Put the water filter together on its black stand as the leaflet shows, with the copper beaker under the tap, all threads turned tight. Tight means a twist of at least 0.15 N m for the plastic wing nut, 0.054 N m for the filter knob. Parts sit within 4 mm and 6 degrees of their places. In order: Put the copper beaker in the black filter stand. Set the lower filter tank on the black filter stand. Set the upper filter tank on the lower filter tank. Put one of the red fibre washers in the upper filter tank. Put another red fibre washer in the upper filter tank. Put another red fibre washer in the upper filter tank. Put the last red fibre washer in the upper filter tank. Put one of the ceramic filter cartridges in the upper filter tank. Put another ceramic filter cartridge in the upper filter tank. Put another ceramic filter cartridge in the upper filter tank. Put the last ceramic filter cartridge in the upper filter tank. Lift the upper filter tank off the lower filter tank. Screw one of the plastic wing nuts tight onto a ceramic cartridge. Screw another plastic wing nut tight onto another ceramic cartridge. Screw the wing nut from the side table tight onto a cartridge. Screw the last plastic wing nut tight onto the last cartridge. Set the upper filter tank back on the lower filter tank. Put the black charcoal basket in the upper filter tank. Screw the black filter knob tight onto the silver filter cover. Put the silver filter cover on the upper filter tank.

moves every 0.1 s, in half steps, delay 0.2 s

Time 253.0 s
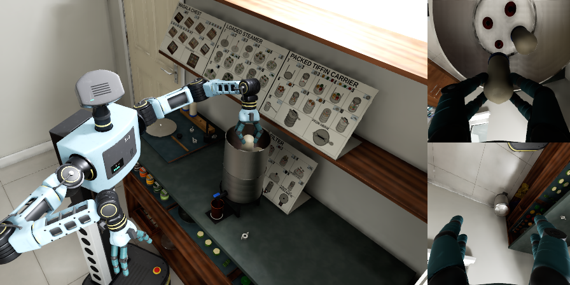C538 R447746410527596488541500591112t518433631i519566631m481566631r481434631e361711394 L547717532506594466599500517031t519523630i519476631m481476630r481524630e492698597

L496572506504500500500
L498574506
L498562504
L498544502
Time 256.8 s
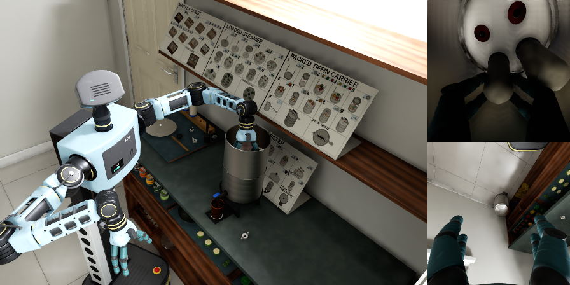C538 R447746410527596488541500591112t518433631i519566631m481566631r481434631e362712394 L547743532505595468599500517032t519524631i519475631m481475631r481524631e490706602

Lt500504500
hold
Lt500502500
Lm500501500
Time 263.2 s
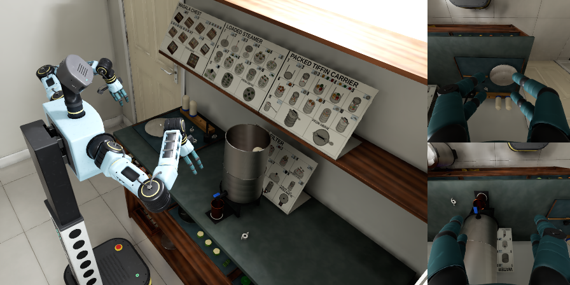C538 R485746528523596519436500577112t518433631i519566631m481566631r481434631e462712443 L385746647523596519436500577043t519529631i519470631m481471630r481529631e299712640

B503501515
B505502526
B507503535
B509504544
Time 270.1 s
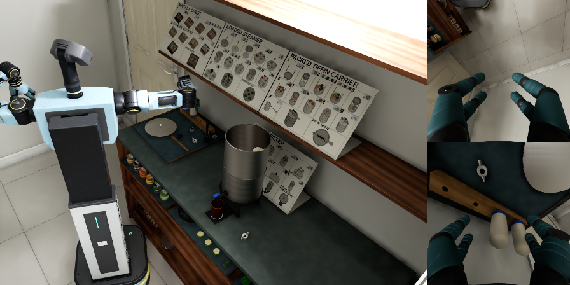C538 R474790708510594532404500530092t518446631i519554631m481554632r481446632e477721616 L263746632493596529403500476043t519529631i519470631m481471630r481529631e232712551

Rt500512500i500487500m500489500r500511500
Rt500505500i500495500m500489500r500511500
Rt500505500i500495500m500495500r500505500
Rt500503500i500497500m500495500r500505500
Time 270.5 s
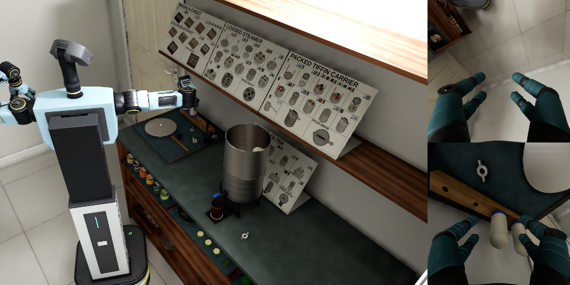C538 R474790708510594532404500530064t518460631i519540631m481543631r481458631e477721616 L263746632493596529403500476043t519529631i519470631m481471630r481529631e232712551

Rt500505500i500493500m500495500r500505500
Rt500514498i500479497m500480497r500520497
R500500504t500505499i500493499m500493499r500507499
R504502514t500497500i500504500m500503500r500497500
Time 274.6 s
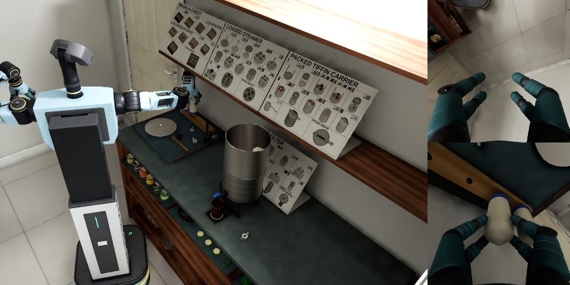C538 R480790725510594532404500530034t519476630i519526631m481523631r481478631e466731631 L263746632493596529403500476043t519529631i519470631m481471630r481529631e232712551

R449484457500498500500
R424486438500492500500
R404486419500482500500
R393484409500470500500
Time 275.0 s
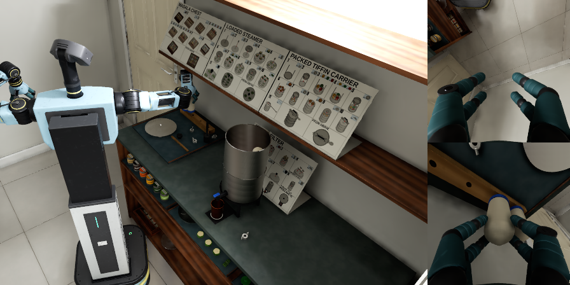C538 R474786721510594532404500529034t519476630i519526631m481523630r481479630e470728627 L263746633493596528403500476043t519529631i519470631m481471630r481529631e232712551

R389478409498456502500
R390470413498446502500
R398450429498440502500
R405428447498436502500
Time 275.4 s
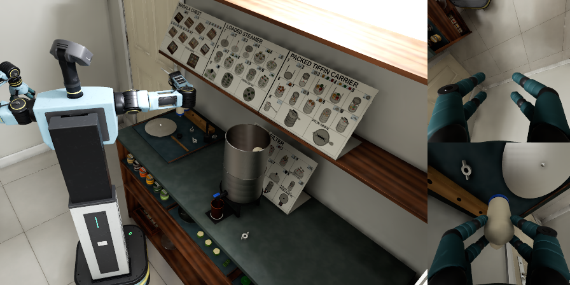C538 R457783707505594534401501511034t519476630i519526631m481523630r481479630e477720617 L263746632493596529403500476043t519529631i519470631m481471630r481529631e232712551

R413404468498436502500
R418386484498434502500
R422374494500436502500
R424368498500434502500
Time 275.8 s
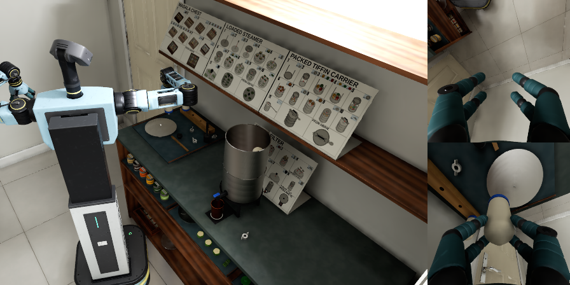C538 R441771698492594533403501476034t519476630i519526631m481523630r481479630e479714612 L263746632493596529403500476043t519529631i519470631m481471630r481529631e232712551

R426368498500434500500e476526557
R426368498500434500500e464526573
R424368498500436500500e449520589
R422368498500436502500e439512594
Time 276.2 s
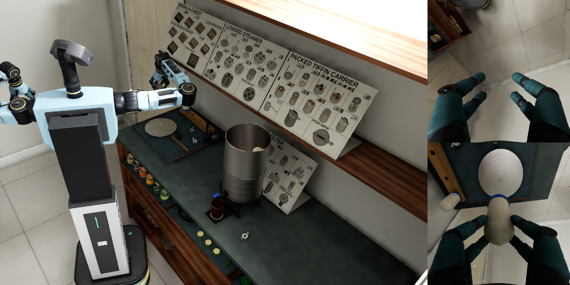C538 R428750698481594527419500442034t519476630i519526631m481523630r481479630e477717617 L263746632493596529403500476043t519529631i519470631m481471630r481529631e232712551

R422368498500436502500i501474490m501477491r501521492e429490598
R420370496500434500500e427462592
R416374492500434500500e426438578 Le500500504
R412380488500436500500e428422562
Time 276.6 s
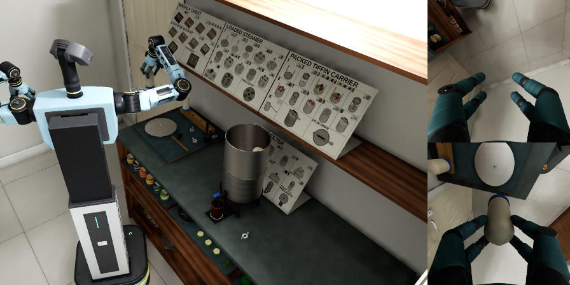C538 R415728698472594518445500416034t519476630i519526631m481523630r481479630e468719632 L263746632493596529403500476043t519529631i519470631m481471630r481529631e232712551

R404388481500436500500e427410550
R397396477502438500500e425402538
R389402473502438500500t499515495i501474490m501477491r501521492e421396526
R387408471502438502500i501474490m501478491r501521492e416394516
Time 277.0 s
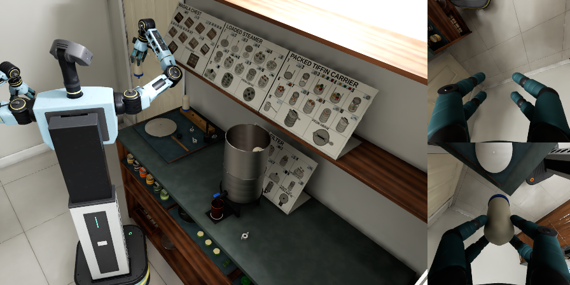C538 R400709696468594506481499402034t519476630i519526631m481523630r481479630e455707644 L263746632493596529403500476043t519529631i519470631m481471630r481529631e232712551

R395414471502442502500i501474490m501478491r501521492e412400507
R407424473502448502500i501475490m501477491r501521492e410410499
R429440480502462502500i501475490m501478491r501521492e424430494
R452458485502474502500i501475490m501478491r501521492e444450492
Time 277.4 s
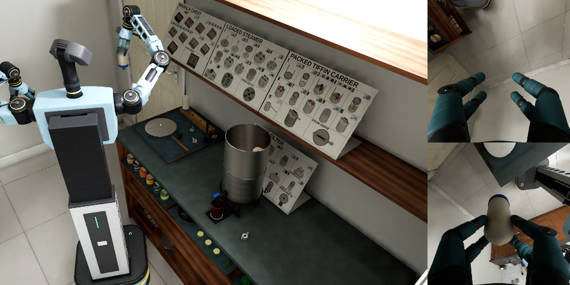C538 R381694691468594494517499401034t519476630i519526631m481523630r481479630e441689648 L263746632493596529403500476043t519529631i519470631m481471630r481529631e232712551

R476476491500486502500i501475490m501478491r501521492e468472493
Ri501475490m501478491r501521492
Ri501475490m501478491r501521492
Ri502475490m502478491r502521492
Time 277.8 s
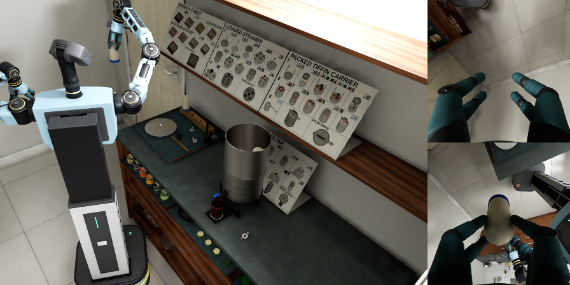C538 R372687689469594489532500405034t519476630i519525631m481522630r481479630e431679646 L262746632493596529403500476043t519529631i519470631m481471630r481529631e232712551

R502498496502500500500i502475490m502478491r502521492
R502498496i502475490m502478491r502521492
Ri502475490m502478491r502521492
Ri502475490m502478491r502521492
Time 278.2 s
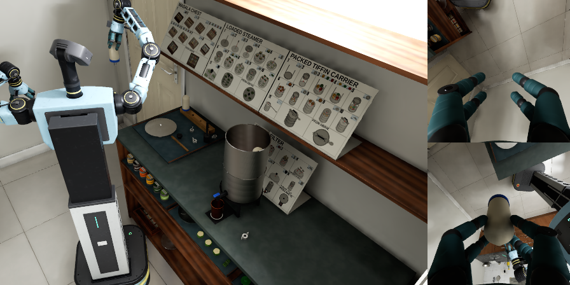C538 R372687689468594489532500405034t519476630i519525631m481522630r481479630e431679646 L263746632493596529403500476043t519529631i519470631m481471630r481529631e232712551

Ri502475490m502478491r502521492
Ri502475490m502478491r502521492
R506500496i502475490m502478491r502521492
Ri502475490m502478491r502521492
Ri502475491m502478492r502521493
Ri502475491m502478492r502521493
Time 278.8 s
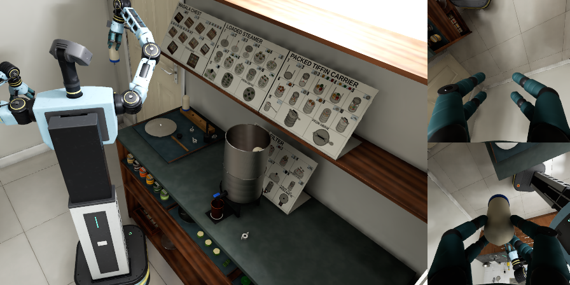C538 R373687689468594490532500405034t519476630i519525631m481522630r481479630e431679646 L263746632493596529403500476043t519529631i519470631m481471630r481529631e232712551

Ri502475490m502478491r502521492
Ri502475490m502478492r502521492
Ri502475490m502478492r502521492
Ri502475490m502478492r502521492 B498499498
Ri502475490m502478492r502521492 B490497491
Ri502475490m502478492r502521492 B478493481
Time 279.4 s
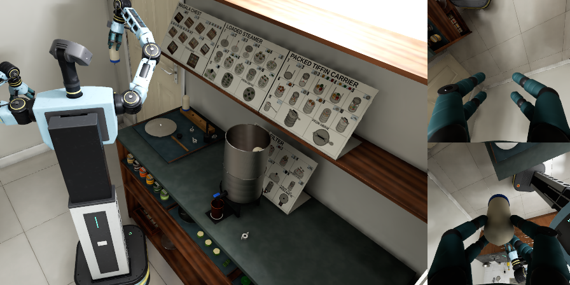C538 R373687689468594490532500405034t519475630i519525631m481522630r481478631e431679646 L263746632493596529403500476043t519529631i519470631m481471630r481529631e232712551

Ri502475490m502478492r502521492 B464490470
Ri502475490m502478492r502521492 B453487461
Ri502475490m502478492r502521492 B445485453
Ri502475490m502478492r502521492 B439483448
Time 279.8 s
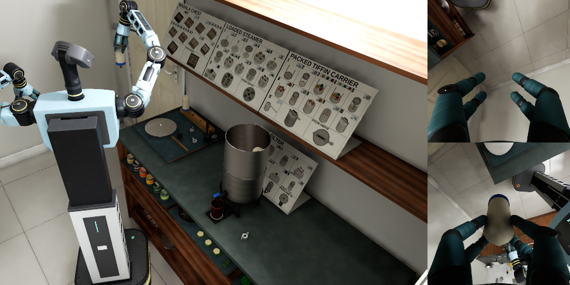C538 R385688680468594491526500403034t519475630i519525631m481522630r481478631e440679635 L272747630495596529402500482043t519529631i519470631m481471630r481529631e236712549

Ri502475490m502478492r502521492 B436482445
Ri502475490m502478492r502521492 B435482445
Ri502475490m502478492r502521492 B438483447
Ri502475490m502478492r502521492 B443485452
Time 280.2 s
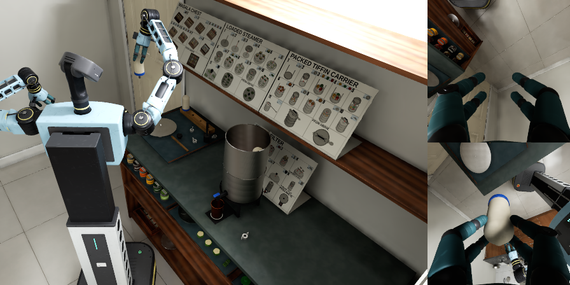C538 R417687649467594497511500401034t519475630i519525631m481522630r481478631e462679601 L297746618499596530400500497043t519529631i519470631m481471630r481529631e247712545

Ri502475490m502478492r502521492 B451487458
Ri502475490m502478492r502521492 B461489467
Ri502475490m502478492r502521492 B473492477
Ri502475490m502478492r502521492 B486495488
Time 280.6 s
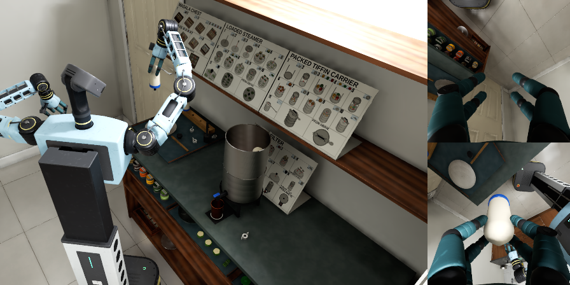C538 R439687620466594501498501400034t519475630i519525631m481522630r481478631e478679565 L316746604503595530401500510043t519529631i519470631m481471630r481529631e258712540

Ri502475490m502478492r502521492 B495495493
Ri502475490m502478492r502521492 B497488489
Ri502475490m502478492r503521492 B494475478
Ri502475490m503478492r503521492 B489462467
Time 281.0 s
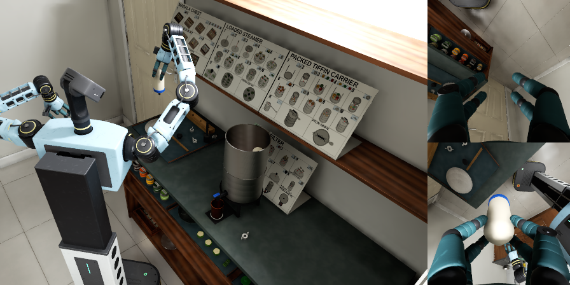C538 R444687613467594502494500400034t519475630i519525631m481522630r481478631e482679552 L321746602504596529401500514043t519529631i519470631m481471630r481529631e262712538

Ri502475490m503478492r503521492 B485452458
Ri503475490m503478492r503521492 B482444451
Ri503475490m503478492r503521492 B480438446
Ri503475490m503478492r503521492 B479436444
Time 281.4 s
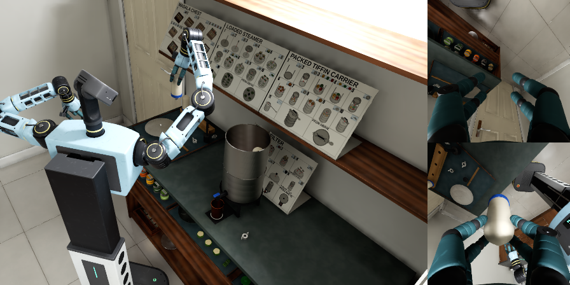C538 R472687599467594505484500401034t519475630i519525631m481522630r481478631e501679537 L348746601507596529403500524043t519529631i519470631m481471630r481529631e279712543

Ri503475490m503478492r503521492 B479437444
Ri503475490m503478492r503521492 B481441447
Ri503475490m503478492r503521492 B483446452
Ri503475490m503478492r503521492 B486454459
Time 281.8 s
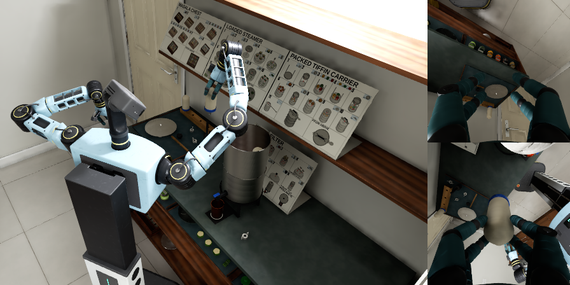C538 R511687571468594511469500405034t519475630i519525631m481522630r481478631e529679506 L389746592511596527408500539043t519529631i519470631m481471630r481529631e311712545

Ri503475490m503478492r503521492 B489464468
Ri503475490m503478492r503521492 B493477479
Ri503475490m503478492r503521492 B497489491
Ri503475490m503478492r503521492
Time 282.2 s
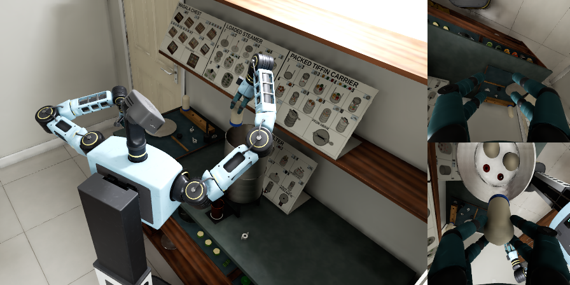C538 R537687547469594515459500409034t519475630i519525631m481522630r481478631e547679480 L417746582514596526413499549043t519529631i519470631m481471630r481529631e336712545

Ri503475490m503478492r503521492
Ri503475490m503478492r503521492
Ri503475490m503478492r503521492
Ri503475490m503478492r503521492
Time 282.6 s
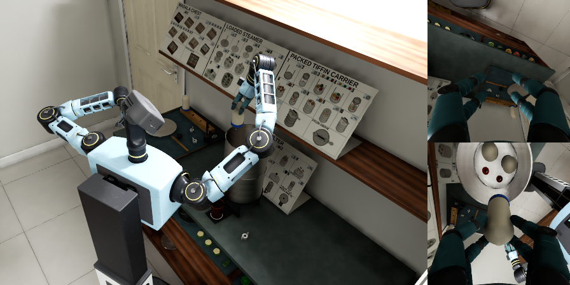C538 R536687548470594514458500409034t519475630i519525631m481522630r481478631e549679476 L417747583515596525413500549043t519529631i519470631m481471630r481529631e339712544

Ri503475490m503478492r503521492
Ri503475490m503478492r503521492
Ri503475490m503478492r503521492
Ri503475490m503478492r503521492
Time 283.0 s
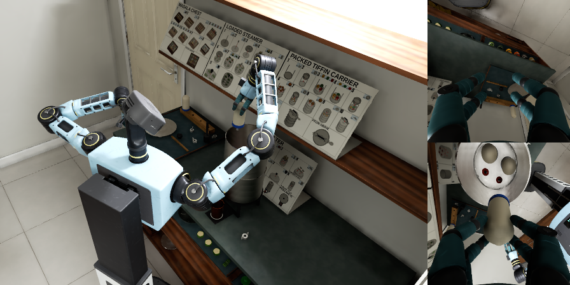C538 R537687546470594514458500409034t519475630i519525631m481522630r481478631e550679476 L418746582515596526413500549043t519529631i519470631m481471630r481529631e339712545

Ri503475490m503478492r503521492
Ri503475490m503478492r503521492
Ri503475490m503478492r503521492
R500502494i503475490m503478492r503521492
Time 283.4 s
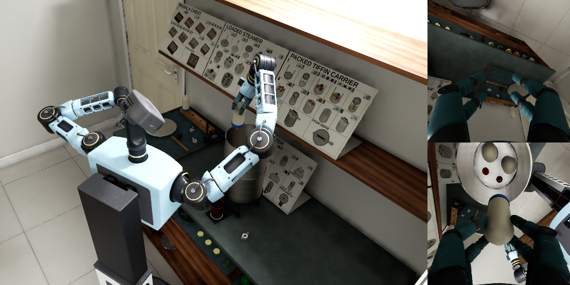C538 R536687547470594514458500409034t519475630i519525631m481522630r481478631e550679476 L418746582515596525413500549043t519529631i519470631m481471630r481529631e339712545

R498510494i503475490m503478492r503521492
R498526492i503475490m503478492r503521492
R500550492i503475490m503478492r503521492
R502574490i503475490m503478492r503521492
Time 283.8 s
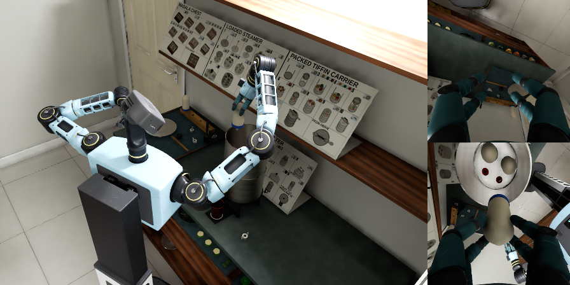C538 R536688547470594514458500409034t519475630i519525631m481522630r481478631e550679476 L418746582515596526413500549043t519529631i519470631m481471630r481529631e339712545

R502596492i503474490m503478492r503521492
R500604494i503474490m503478492r503521492
R500602496t499516495i503475490m503478492r504521492
R498586496i503475490m503478492r504521492
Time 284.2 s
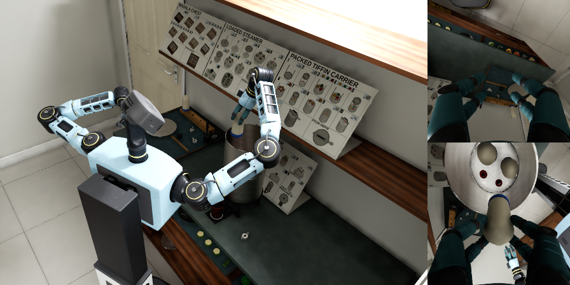C538 R537701546470594515458501409034t519475630i519525631m481522630r481478631e555685471 L418746582515596526413500549043t519529631i519470631m481471630r481529631e339712545

R498562496i503475490m504478492r504521492
R498536496i503474490m504478492r504521492
R498516496i503474490m504478492r504521492
Ri504475490m504478492r504521492
